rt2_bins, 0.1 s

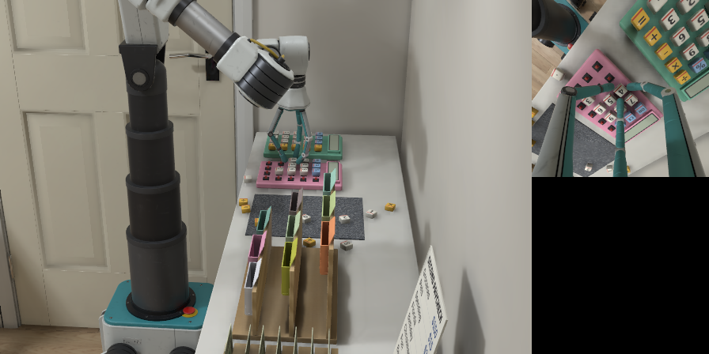R 366 79 40, 0 1 -100, 96 27 0, 28, tips 0 -20 200, 17 11 200, -18 10 199. Base. Camera 465 -1842 853, -8 91 -41, 100 9 0

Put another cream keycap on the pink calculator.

0 126 130 130 128 128 128 212 128 128 128 128 128 128 128 128 128 128 128 128
